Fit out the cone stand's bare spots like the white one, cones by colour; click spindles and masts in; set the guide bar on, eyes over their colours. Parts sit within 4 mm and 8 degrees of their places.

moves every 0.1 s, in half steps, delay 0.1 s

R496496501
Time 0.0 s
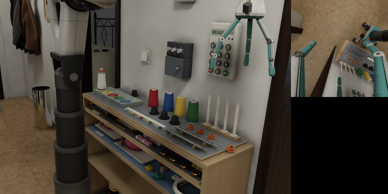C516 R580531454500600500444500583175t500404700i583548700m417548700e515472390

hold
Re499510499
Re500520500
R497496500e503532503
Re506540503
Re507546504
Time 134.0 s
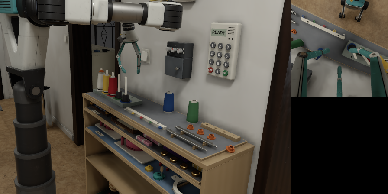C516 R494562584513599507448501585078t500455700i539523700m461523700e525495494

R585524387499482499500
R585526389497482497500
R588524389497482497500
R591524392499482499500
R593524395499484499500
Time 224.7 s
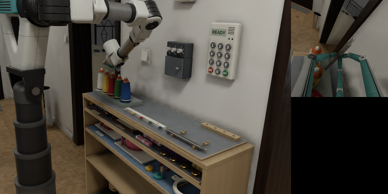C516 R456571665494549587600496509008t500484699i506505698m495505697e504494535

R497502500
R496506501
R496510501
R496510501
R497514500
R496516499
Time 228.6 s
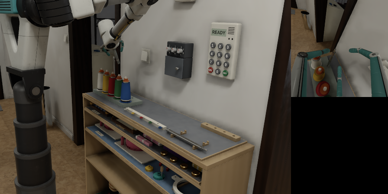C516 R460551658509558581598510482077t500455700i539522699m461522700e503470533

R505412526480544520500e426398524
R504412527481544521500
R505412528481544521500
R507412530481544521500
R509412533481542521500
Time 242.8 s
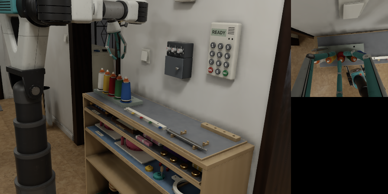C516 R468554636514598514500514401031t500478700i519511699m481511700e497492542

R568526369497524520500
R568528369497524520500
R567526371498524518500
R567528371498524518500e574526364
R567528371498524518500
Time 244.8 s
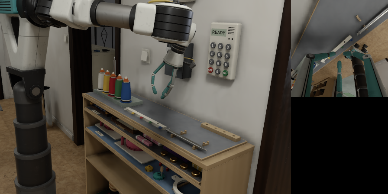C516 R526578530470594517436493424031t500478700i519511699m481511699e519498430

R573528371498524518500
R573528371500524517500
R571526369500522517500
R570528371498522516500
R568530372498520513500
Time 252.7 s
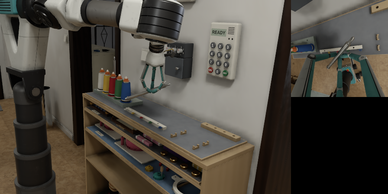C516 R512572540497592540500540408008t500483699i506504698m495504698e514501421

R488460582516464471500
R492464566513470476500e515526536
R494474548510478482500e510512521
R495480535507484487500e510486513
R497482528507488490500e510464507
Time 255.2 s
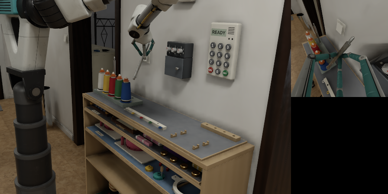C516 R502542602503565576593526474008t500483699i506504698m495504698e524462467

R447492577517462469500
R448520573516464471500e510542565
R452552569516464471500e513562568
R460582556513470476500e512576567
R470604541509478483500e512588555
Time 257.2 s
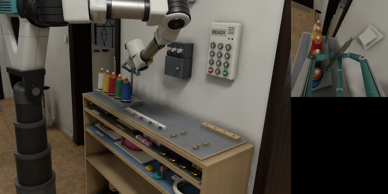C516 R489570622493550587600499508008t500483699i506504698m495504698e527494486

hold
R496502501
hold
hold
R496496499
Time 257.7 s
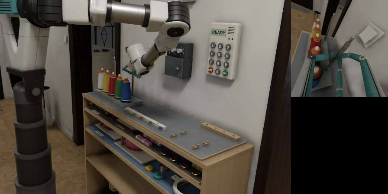C516 R489571622493549587600499509008t500483699i506504698m495504698e527497485

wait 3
R497502500
R497506500
R497510500
R497512500
R496514499
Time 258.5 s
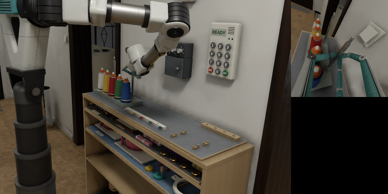C516 R489573622493549587600499508008t500483699i506504698m495504698e527498485

R496516499
hold
hold
R497500500
hold
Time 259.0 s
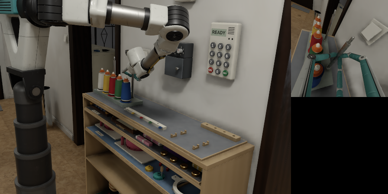C516 R489576622493549587600499509008t500483699i506504698m495504698e527501485

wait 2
R497502500
R497506500
R496510501e499514499
R496508501e500508497
Re500504500
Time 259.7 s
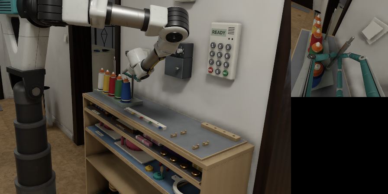C516 R489577622493548587600499509008t500483699i506504698m495504698e527502486

R496502499e500502497
Re500504497
hold
R497502500500500500500
Rt500525490m503484495
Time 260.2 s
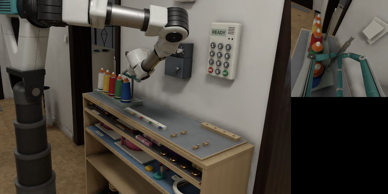C516 R489577622493548587600499508008t500483699i507504698m496504697e527502486

hold
hold
Rt500512496i497492498m502493498
R496500499t500500501i500499500m500500501
Rt500499500i501500500m499500500
Rt500499500i501500500m498501500
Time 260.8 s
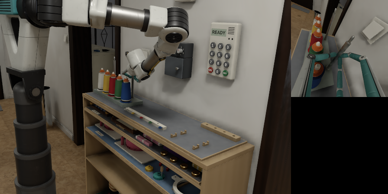C516 R489577622493548587600499508011t500481700i508505698m495505698e527502486

R497498500t500499500i502501500m497501500
Rt500498500i502501500m497501500
R497496500t500491500i512506500m487506501
Rt500486500i517509501m482509502
R497492491t500483500i519510501m479511501
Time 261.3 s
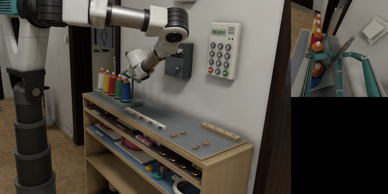C516 R489578622493548587600499508034t500472699i519511699m483510699e527502486

R497488483t500483500i517510501m481510501
R499476467t500486500i514508500m485508500
R499466453500502500500t500493500
R496454453494510506500t500499500
R493448462489520511500t500502500
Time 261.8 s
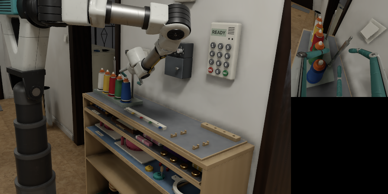C516 R490573616494549587600500507077t500453699i538522699m462522699e528497480

R490448479481528515500
R487452493476534518500e487382552
R487454504474538519500e479376565
R487454510473538521500
R486456511474540519500
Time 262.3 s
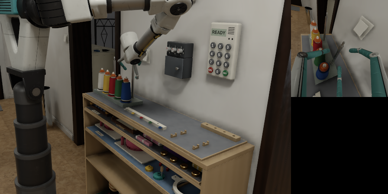C516 R489564613505561579598512484077t500455699i539522699m462522699e525474490

R484456510474538519500
R483456508474540519500
R483456508474540519500e440390559
R480456508474540519500e443408550
R480456508474538519500e443418544
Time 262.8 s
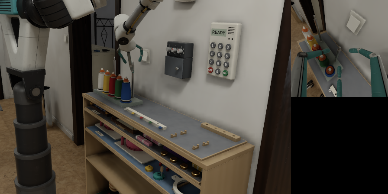C516 R487556614515575564587520455077t500455699i539522699m462522699e514452503

R479456507473538521500e439420540
R480456505473538521500e443434539
R480458505473540521500e451450533
R479458504474540519500e457462533
R480458505474540519500
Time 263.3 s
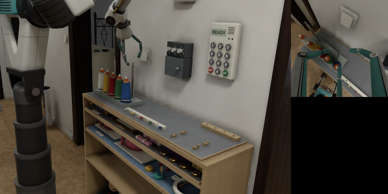C516 R484549615518588544568521430077t500455699i539522699m462522699e503439510

R479458507474538519500e473486532
R481458510474538522500e487508532
R486460511474538522500e491518534
R496466518474538522500
R504472524473538521500
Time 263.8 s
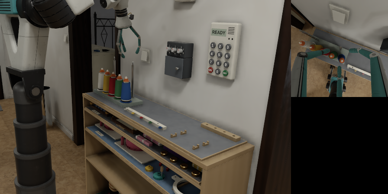C516 R481541616514596524544516411077t500455699i539522699m462522699e499439517

R515482530474538519500
R521496530476538521500
R525504531479534518500
R526512527481530515500e502564551
R522522523486522511500
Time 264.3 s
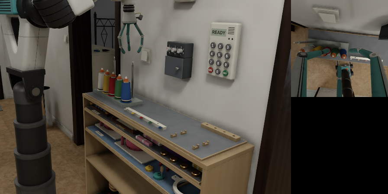C516 R485541621503600505519504402077t500455699i539522699m462522699e496447529

R517534517490514507500
R511534511494508503500
R503528506
R499516501
hold
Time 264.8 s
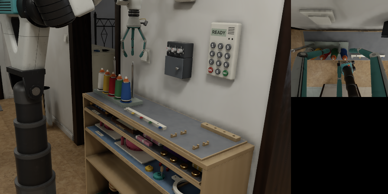C516 R487547623500600500512500401077t500455699i539522699m462522699e497454533

hold
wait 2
R497504500t500506500i495497500m505498500
R499514501t500511500i490494500m510495500
R499530501t500512500i490494500m510494500
R499542501501500501500t500512500i490494500m510494500e504522507
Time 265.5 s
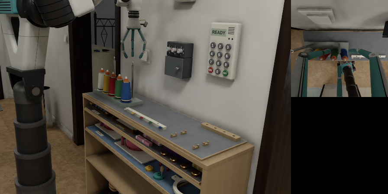C516 R487549623500600500512500401061t500463699i532519699m468519699e497456534

R497546500t500512500i490494500m510494500
R497544500t500512500i490494500m510494500
R497532500t500512500i490494500m510494500
R497522500t500512500i490494500m510494500
Rt500511500i490494500m510494500
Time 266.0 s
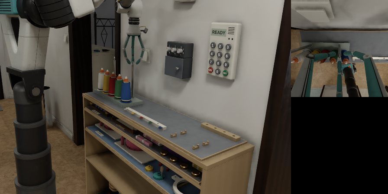C516 R487557623500600500512500401025t500483699i517510699m483510699e498460535

Rt500505500i496498500m504498500
Rt500503500i496498500m504498500
Rt500503499i496498499m504498499
Rt500509497i489493496m512493496
Rt500501500i499499500m501499500
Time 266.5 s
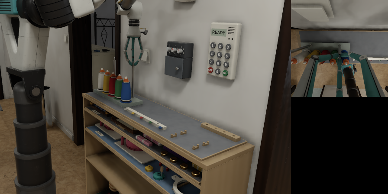C516 R487558623500600500512500401006t500492699i509505699m492505699e498460535

Rt500505499i494497498m506497498
Rt500509497i488494495m511494495
Rt500509496i489494495m511494495
Rt500505498i492495497m508496497
Rt500503499i494496498m506497498
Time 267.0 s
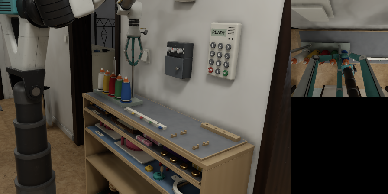C516 R487558623499600500512500401003t500493699i508505699m493504699e498460535

Ri493496497m507496497
R497502500t500505498
R497510500t500505498
R499518499m506497497
R499524499t500506498i492495497m508496497
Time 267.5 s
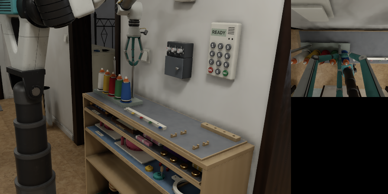C516 R487559623500600501512501401004t500493699i508504698m493504698e498460535

R499532499t500509497i488493496m512494496
R497538500t500514495i482489493m518490493
R499540499t500516494i479488491m521488491e498516510
Rt500517493i478487490m522488490e498516510
R499534499
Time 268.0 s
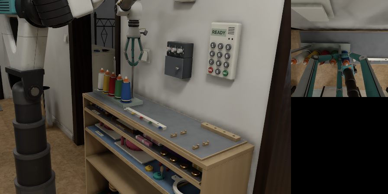C516 R487559623500600502512502401003t500493698i508504698m492504698e498461535

R499520499
R499508499
R499500499
R497496497
R497494497
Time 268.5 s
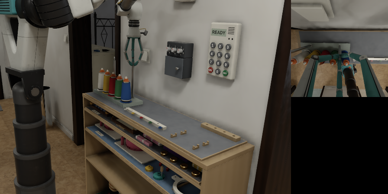C516 R487559623500600500512500401003t500494698i508505698m492504698e498461535

hold
hold
hold
hold
hold
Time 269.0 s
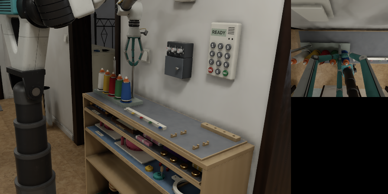C516 R488559623500600500512500401003t500494698i508505698m493504698e498461535

R497496497
hold
hold
R497494497
hold
hold
R497492500
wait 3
Rt500515494m522487489
R496490499
R494490500
hold
R496490501m521487490
hold
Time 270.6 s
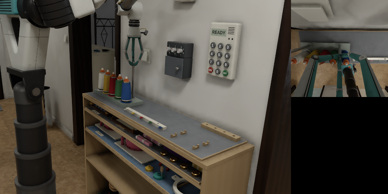C516 R488559623500600500512500401003t500494698i508505699m493504698e498460534

Rt500514495i479487490
hold
Rt500513495i480488490m519488490
Rt500506498i490494496m510494496
Rt500500499i500500499m500499500
Rt500499500i501500500m499500500
R496494499t500498500i501500500m499501500
R497492497t500497501i501501500m499502500
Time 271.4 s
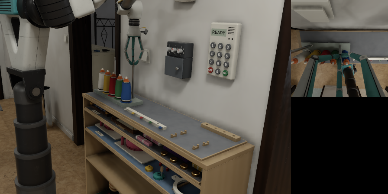C516 R488558623500600501512501401006t500493698i510506699m491504699e498460534

R497484497t500497500i502501500m498502500
R492468491t500490501i508504500m492505500e497482494
R483454480499502499500t500485501i512507500m488507500e499468484
R469454457500508500500t500481501i515509500m484509500e506456469
R454468433500518500500t500484500i513507500m486508500e515450452
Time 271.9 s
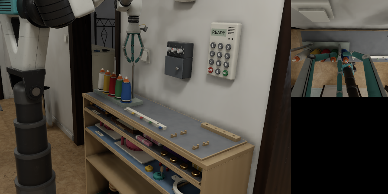C516 R486552621500600500511500401036t500476699i522513699m479512699e498455532

R443492407500528500500t500490500e521450441
R439516389499540501500e521452438
R448538380499546501500i501501500e522462437
R468556378499550501500e525472437
R496568381499550501500e531486437
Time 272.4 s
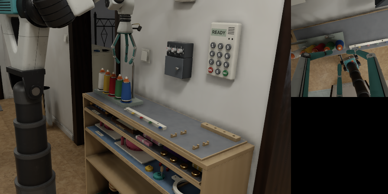C516 R476555599500600501484501401056t500466699i530517699m470518699e502445519

R523576386499550501500e548514431
R544580393499550501500e570552420
R557582400499550501500e589594408
R565582406500550500500e588610404
R566582408499550499500e579618398
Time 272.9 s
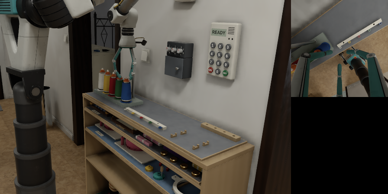C516 R485572578499600500451500413056t500466699i530517699m470518699e516455502

R566582408499550499500e567614391
R565584406499550499500e554610386
R561582407500546500500e541610385
R555576413499540499500e528592394
R542570428499530499500e518580413
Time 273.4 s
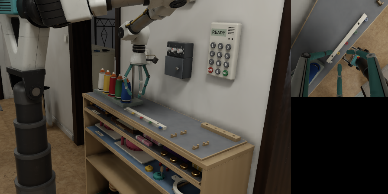C516 R499589559499600500425500434056t500466699i530517699m470518699e527477480

R530566448
R515556469e508556462
R506542486501502499500
R500526494
R499512499
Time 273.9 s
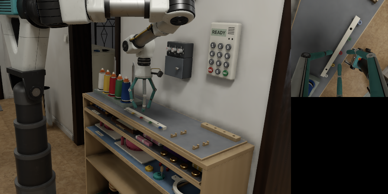C516 R503600552500600500420500440056t500466699i530517699m470518699e528488473

hold
hold
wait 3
R497500500
R497502500
hold
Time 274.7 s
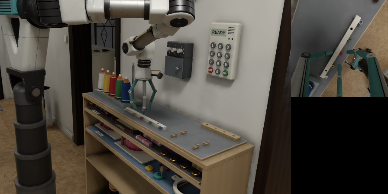C516 R503601552500600500420500440056t500466699i530517699m470518699e528488473

hold
hold
R500508503t500501500i499499500m501499500
R503520506499502499500t500505500i496498500m504498500
R504538507
R504548507t500505500i496498500m504498500
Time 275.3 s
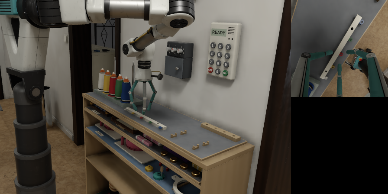C516 R504603552500600500420500440051t500469699i528516699m472516699e528490475

R503546503t500505500i496498500m504498500
R500534500t500505500i496498500m504498500
R497518500500500500500t500505500i496498500m504498500
Rt500505500i496498500m503498500
Rt500505500i496498500m503497500
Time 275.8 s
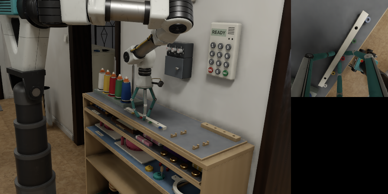C516 R504611553500600500419500441037t500477699i522513699m478513699e528494477

Rt500505500i496498500m503498500
Rt500505500i496497500m504498500
Rt500499500m504498500
Rt500499500i496497500m499500500
Rt500502500i500499500m500499500
Rt500510498i494496498m507495498
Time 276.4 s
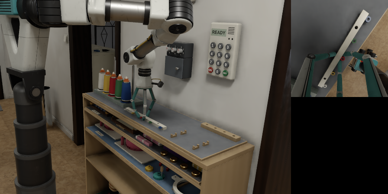C516 R504611553500600500419500441028t500479700i516510700m482511699e528494477

Rt500516495i487491495m516490495
R499494499t500519493i480487492m520487492
R497484500i483486492m516487493
R497466500t500519494i484485493m514486494
R496444501t500518494i486485493m513486494
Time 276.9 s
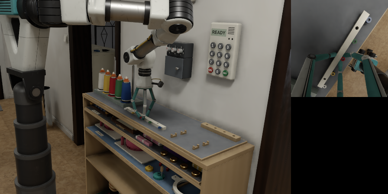C516 R504610553500600500419500441020t500483699i512511698m488510698e528493476

R496418504i486484493e502456482
R496392510e499442482
R494374517m512485494
R490364527
R485364539i487483493
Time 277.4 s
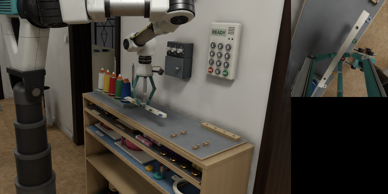C516 R504592555500600500419500441020t500483699i512510698m488510698e528482474

R481368555e491436528
R475380575i488483493m511485494e488442556
R469400594e483446580
R463420611e479456599
R459436624e473468613
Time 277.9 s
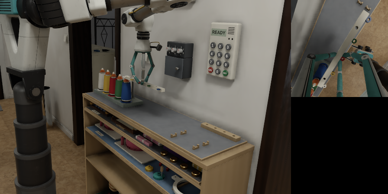C516 R500567568500600500419500441020t500482699i512509698m487509698e525471486

R454446628i489484494m510485495e466472617
R452450628
R447450627
R443450625503502500500i490483494m509485495
R440450625e442488610
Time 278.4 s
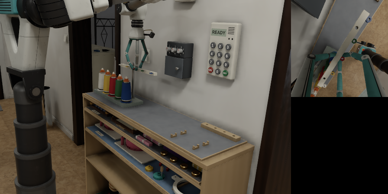C516 R491557594500600499419499441020t500482699i512509698m487509698e516466511

R439452624e435488608
R442450624i490484494m508485495e426488608
R444450627
R447454624i491484494m507485495
R450458624
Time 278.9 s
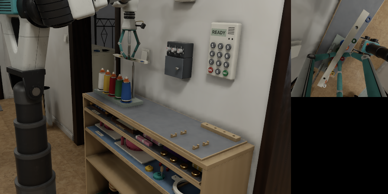C516 R480547620500600500419500441020t500481699i513508698m487508698e501464534

R453468615e400514598
R458482603
R466502580
R477524553
R487534530
